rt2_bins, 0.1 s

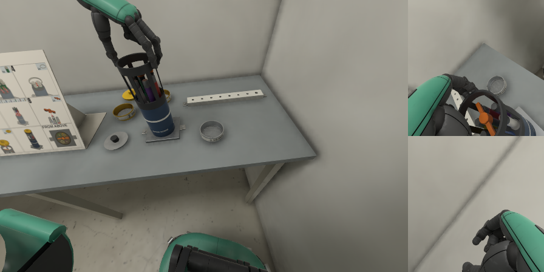R 481 -95 686, 58 0 -82, 82 -1 58, 17, tips 15 24 124, 15 70 126, 6 43 74, -10 40 66, -22 39 60. L 489 263 249, 0 0 -100, -12 99 0, 83, tips 15 2 124, 24 -96 125, 5 -95 125, -10 -43 56, -22 -42 51. Base. Head 13 38. Camera 186 19 389, 60 18 -78, 22 -97 -5

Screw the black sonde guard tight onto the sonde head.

0 128 128 128 128 128 128 208 128 128 128 128 128 128 128 128 128 128 128 128 128 128 128 128 128 134 128 128 128 29 129 129 128 128 128 128 128 128 128 128 128 128 128 128 128 128 128 128 128 128
